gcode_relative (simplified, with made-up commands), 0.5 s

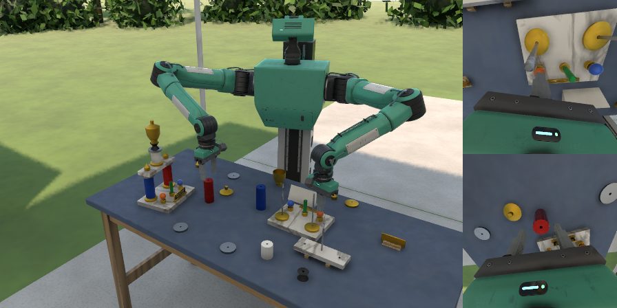R 568 -232 128, 1 0 -100, 97 -26 1, 60. L 613 227 76, 1 0 -100, -56 -83 -1, 0. Base. Camera 1887 343 869, -86 -31 -42, -33 95 -3

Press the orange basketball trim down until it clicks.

T1 G91 G1 X0.4 Y0.2 Z-0.3
T2 G91 G1 X1.0 Y-0.2 Z9.5 A0.1 B-0.2 C0.0 S0.3
M100 (base) 0.2 -0.1 0.0
